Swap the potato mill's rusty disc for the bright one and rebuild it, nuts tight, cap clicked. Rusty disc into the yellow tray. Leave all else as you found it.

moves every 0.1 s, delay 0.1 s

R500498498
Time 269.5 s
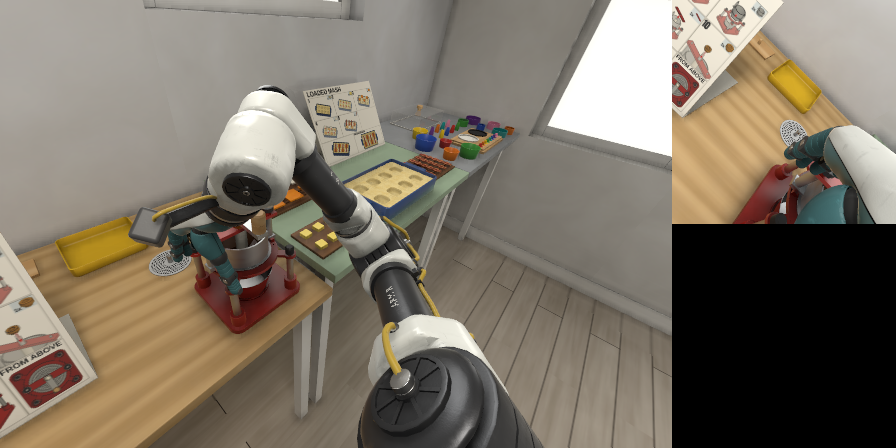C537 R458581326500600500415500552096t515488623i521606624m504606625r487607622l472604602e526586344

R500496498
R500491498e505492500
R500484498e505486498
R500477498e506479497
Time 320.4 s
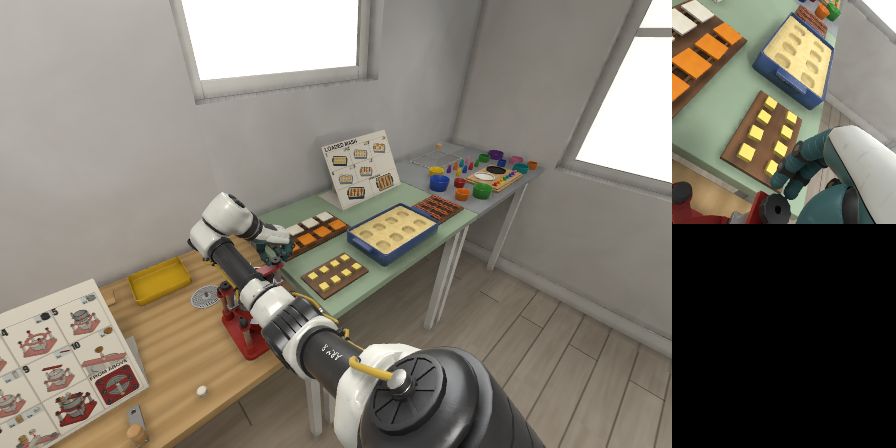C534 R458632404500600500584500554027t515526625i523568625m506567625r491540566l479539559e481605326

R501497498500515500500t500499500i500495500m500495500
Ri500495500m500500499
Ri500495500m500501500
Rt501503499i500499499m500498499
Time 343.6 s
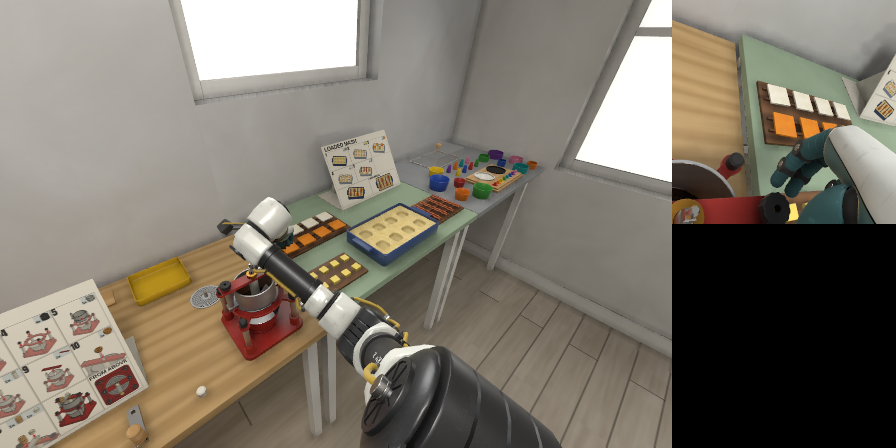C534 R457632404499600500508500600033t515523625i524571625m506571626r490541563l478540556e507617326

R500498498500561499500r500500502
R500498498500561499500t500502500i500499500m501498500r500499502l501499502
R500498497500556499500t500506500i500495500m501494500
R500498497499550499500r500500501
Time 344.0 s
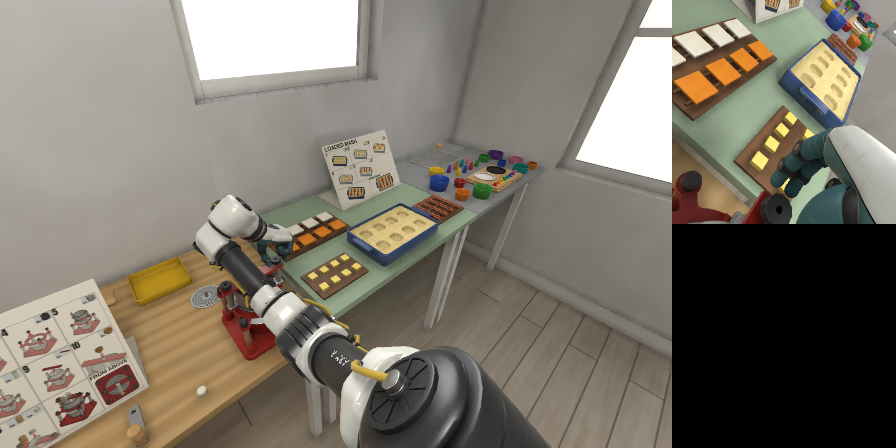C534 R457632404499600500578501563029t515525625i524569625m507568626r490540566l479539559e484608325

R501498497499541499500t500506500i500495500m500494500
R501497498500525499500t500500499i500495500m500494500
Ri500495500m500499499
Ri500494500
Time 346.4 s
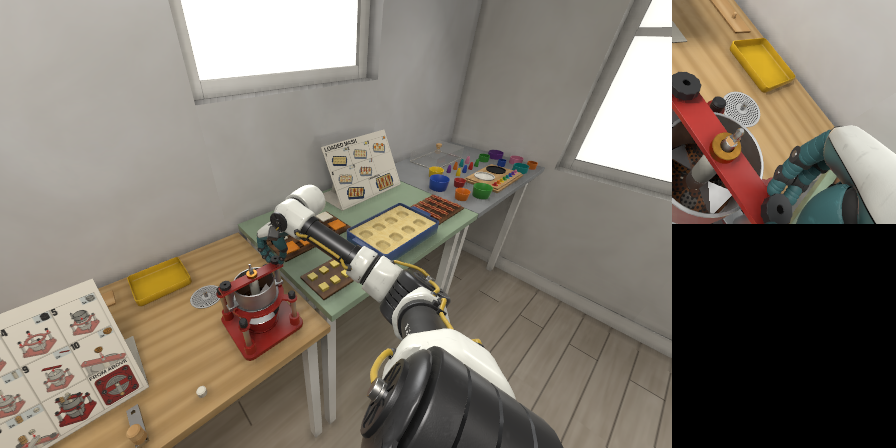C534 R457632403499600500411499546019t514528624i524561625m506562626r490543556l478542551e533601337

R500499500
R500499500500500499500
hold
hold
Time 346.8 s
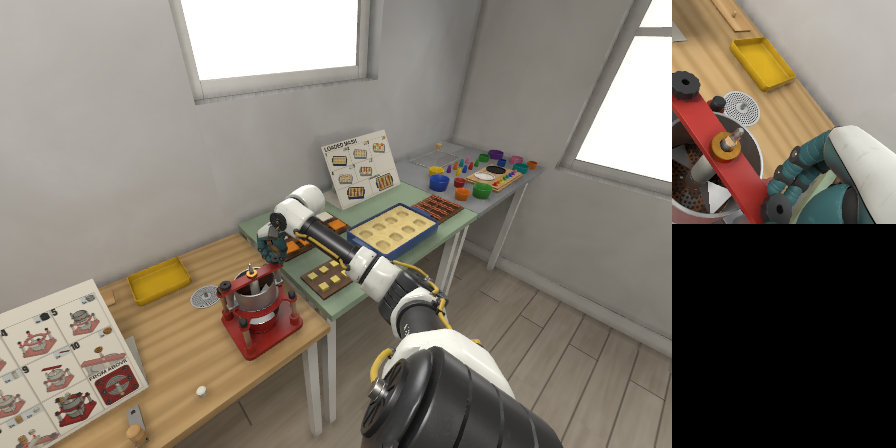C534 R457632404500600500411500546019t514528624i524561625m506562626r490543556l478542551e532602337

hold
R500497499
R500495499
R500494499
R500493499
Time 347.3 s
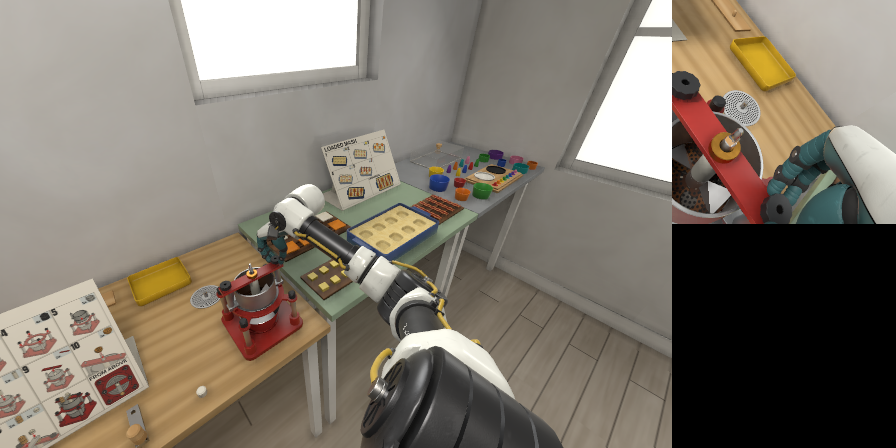C534 R457631404500600500411500546019t514528624i524561625m506562626r490543556l478542551e532601337

hold
hold
hold
hold
Rt500515496m500491496
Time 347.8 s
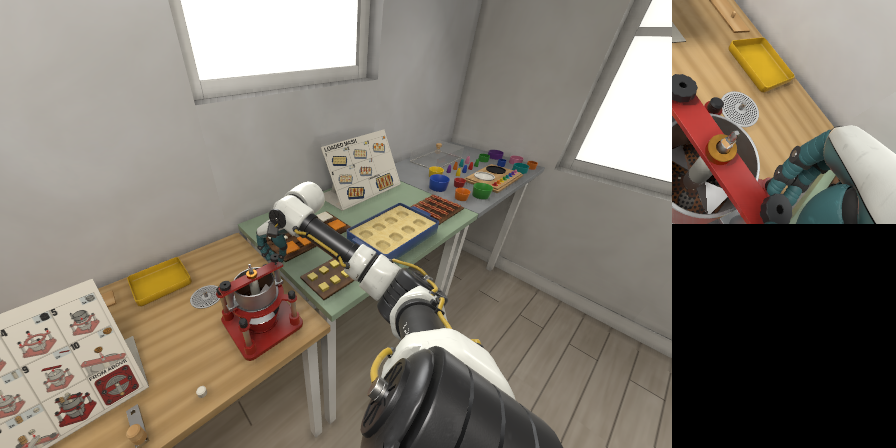C534 R457630404500600500411500546019t514528624i524561625m506562626r490543556l478542551e532601338

hold
R499498498
hold
hold
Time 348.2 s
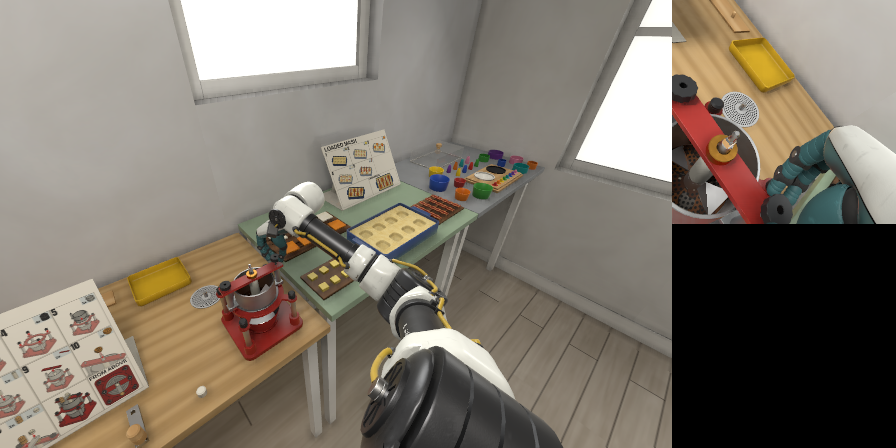C534 R456630404500600500411500546019t513528624i524561625m506562626r490543556l478542551e532601338

hold
R500486498
R499473497
R493458492500498500500
R485455483500496500500
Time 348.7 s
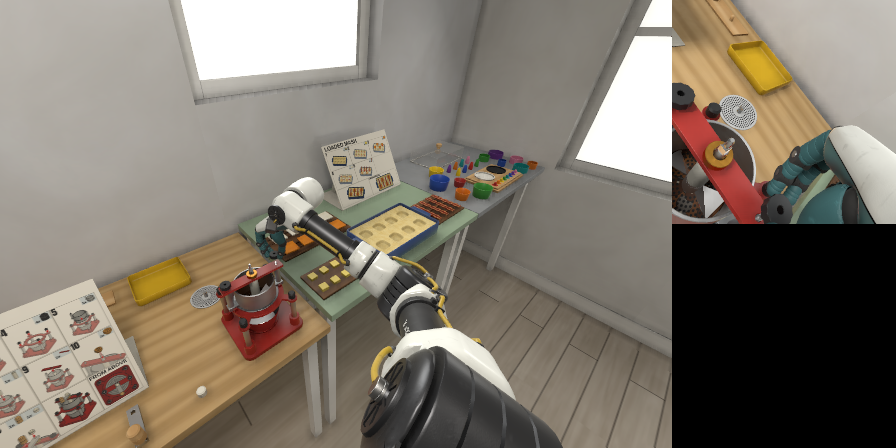C534 R456624403500600500411500546019t513528624i524561625m506562626r490543556l478542551e532599339

R471471469500493500500
R459496456500491500500
R452513450499490500500
R451515450500490500500t502514497
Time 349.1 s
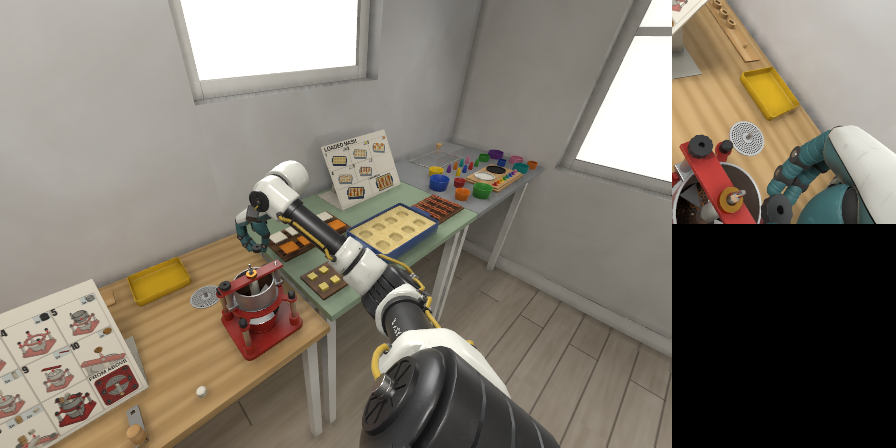C534 R444616390500600500407500537019t513528624i524561625m506562626r490543556l478542551e518606336

R453514451500490500500
R453514450500489500500
R453515449500489500500t502515496i499494498
R453515450500489500500
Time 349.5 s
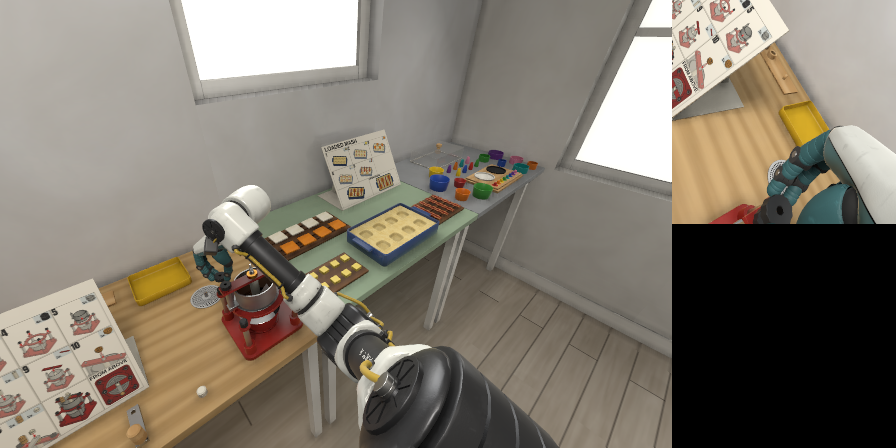C534 R425623371500600500403500523019t513527625i524561625m506562625r490543556l478542551e498618322

R454517451500490500500
R455520452500490500500
R459529456500491500500
R464540461500492500500
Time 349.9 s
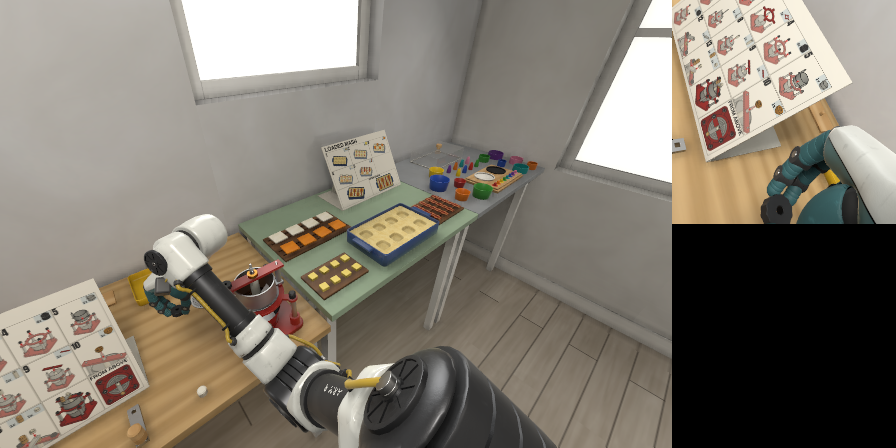C534 R407631353500600500400500509019t513527624i524561625m506562625r490543556l478542551e480622305

R474552470500494500500
R483560480501496500500
R493565490
R498567496
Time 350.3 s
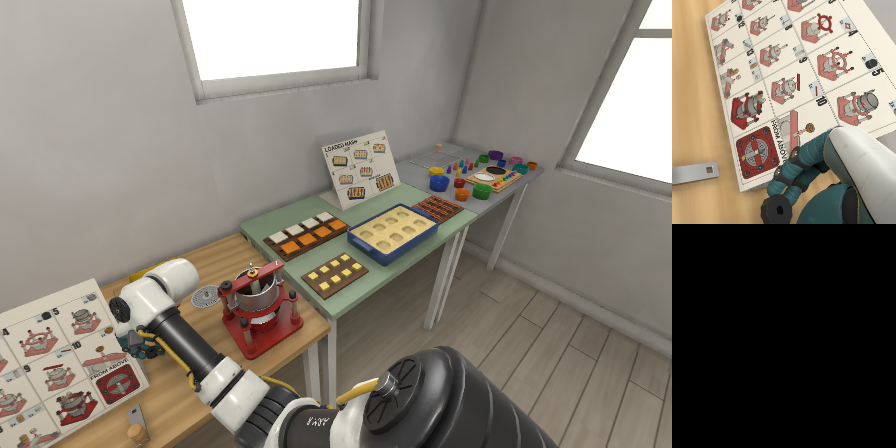C534 R397653342501600500400501501019t513527624i524561625m506562625r490543556l478542551e478626294

R501563499500500501500
R501557499
R501542500
R501527500
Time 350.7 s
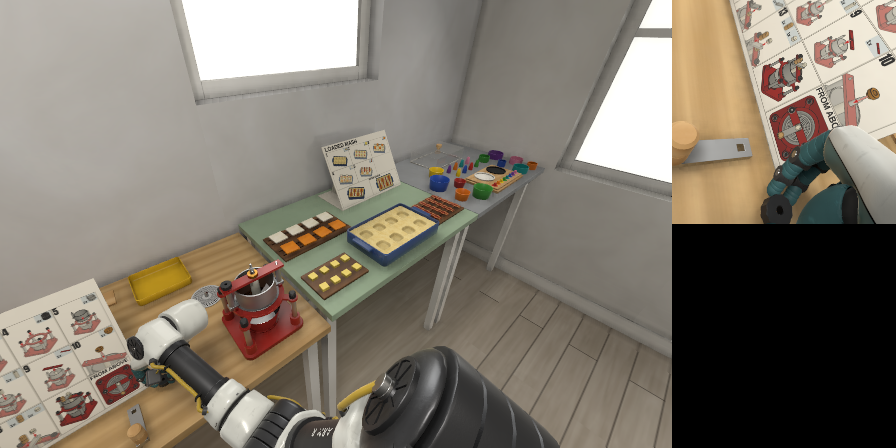C534 R396675342501600500400501500019t513527624i524561625m506562625r490543556l478542551e480627293

R501512500
hold
R501499499
hold
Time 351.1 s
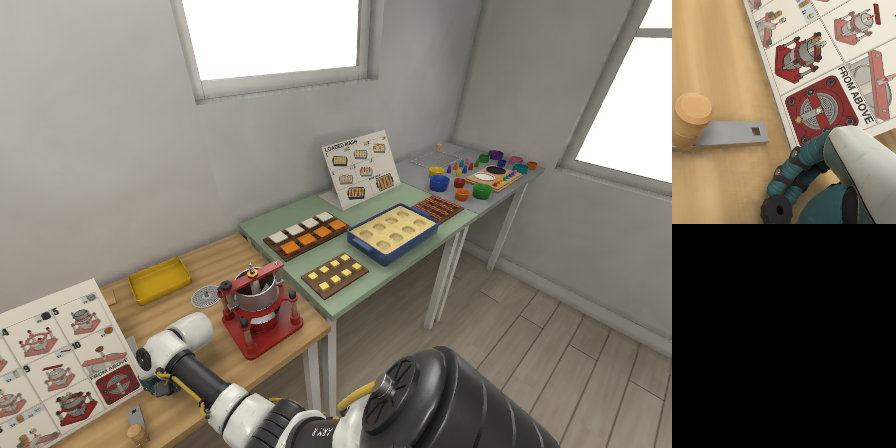C534 R397683342500600500400500501019t513527624i524561625m506562625r490543556l478542551e481628293

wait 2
Rt502511497i499496498m500493497
Rt501504499i500499499m500498499
Rt500499500i500501500m500501500
Rt500497500i500503500m500503500
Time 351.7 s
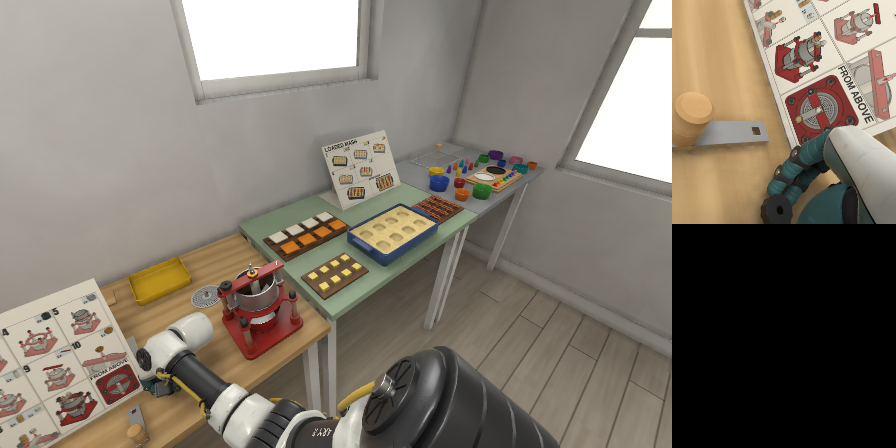C534 R397683342500600500400500501020t514526624i524561625m506562625r490543556l478542551e481628293

Rt500495500i500505500m500505500
R500497499t501490500i500512500m500512500r500498504l501498503
R500487499t501495500m500509500r500499503l500499503
R500474499t501499500i500506500r500498506l500499504
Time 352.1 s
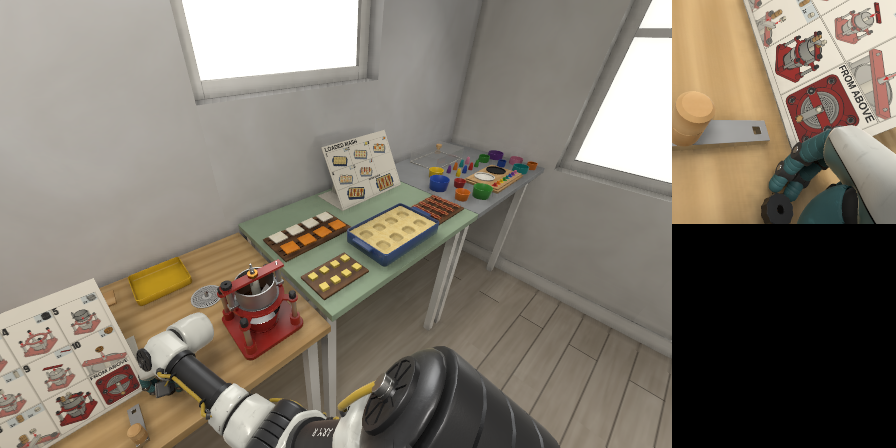C534 R397683342500600500400500501037t514519624i524570625m506572626r490542558l478541553e481628293

R500457499r500500504l500499502
R500444498r500500504l500500502
R500433499r500500502l501498503
R501430500500501500500r500500502
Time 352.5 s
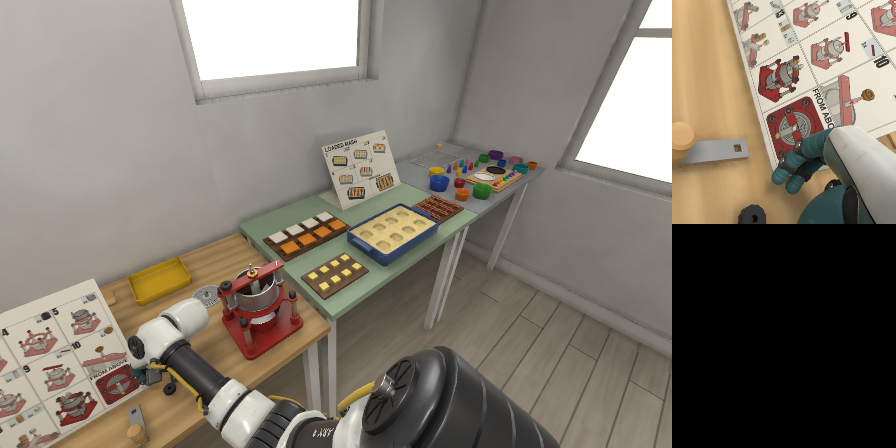C534 R397665342500600500400500501039t515520624i524574625m506574625r490541563l478540556e480627293

R503427503500506500500r500500502l501499503
R507431507500514499500r500500502
R512443513499524499500r500499501
R517459518499533500500r500499501
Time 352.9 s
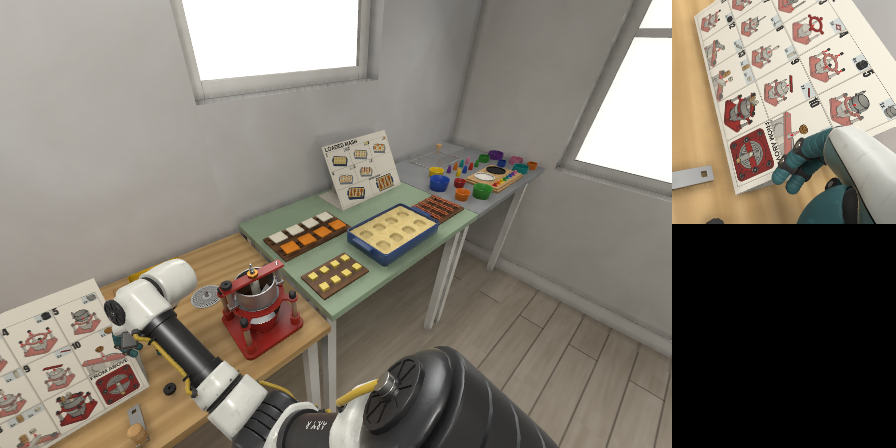C534 R398638344500600501401500513039t515520624i524574625m506574625r490541566l479539559e475623295

R519475521500537500500
R520486521500538500500
R519492521500538499500
R519494521500539499500
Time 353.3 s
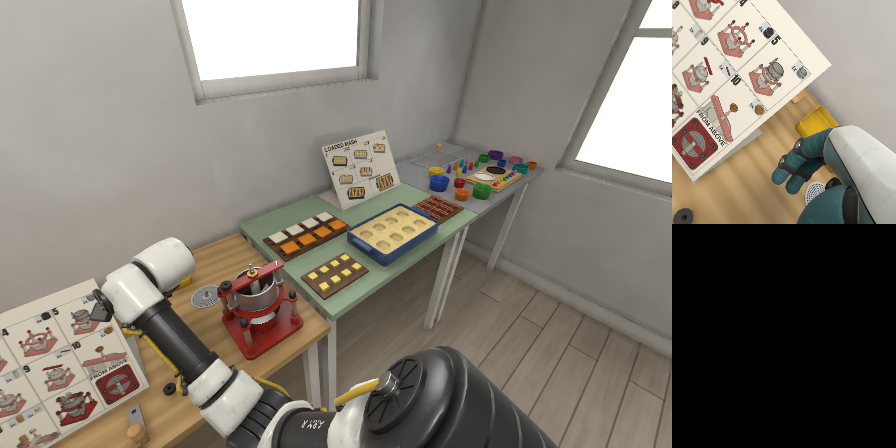C534 R406629353499600499420500559039t515520624i524574625m506574625r490540566l479539560e475624294

R519494521501539499500
R519494521501538499500
R519493521501538499500
R519493522501538499500
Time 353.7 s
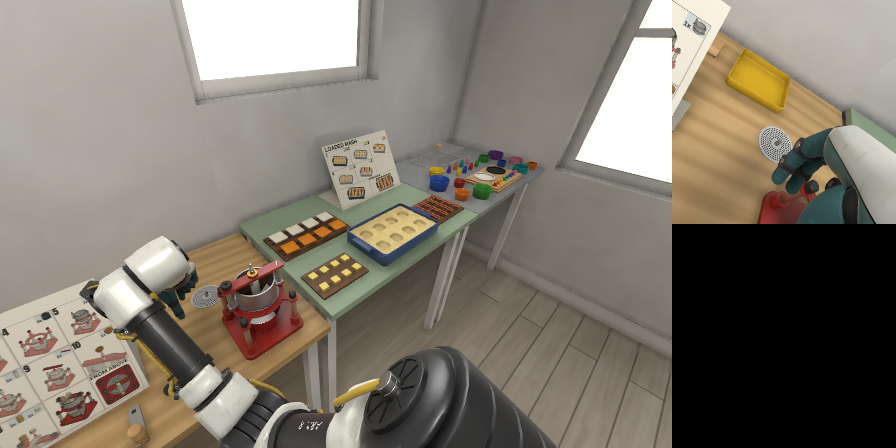C534 R413627362500600500461500592039t515520624i524574625m506574625r490540566l479539560e472622295

R520494522501539500500
R520494522500539500500
R520494521500538499500
R519493521500537499500
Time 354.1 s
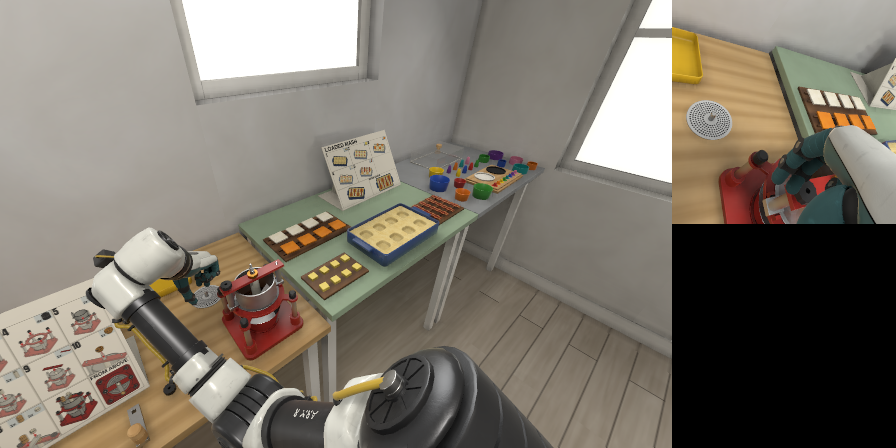C534 R421626371499600500513500599039t515520624i524574625m506574625r490540566l479539560e469616301

R519493520501537500500
R518494519501535500500
R513500514500526500500
R509505508500517500500
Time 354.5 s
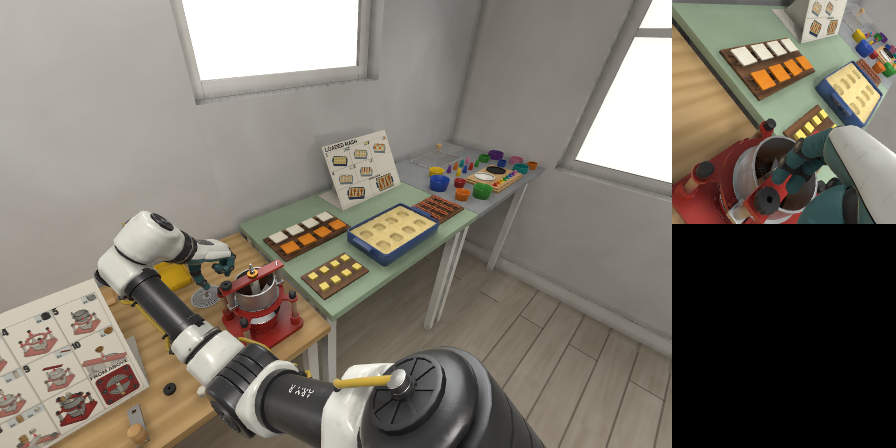C534 R428624379500600500558500581039t515520624i524574625m506574625r490540566l479539560e466609308

R504506502500508500500
hold
hold
hold
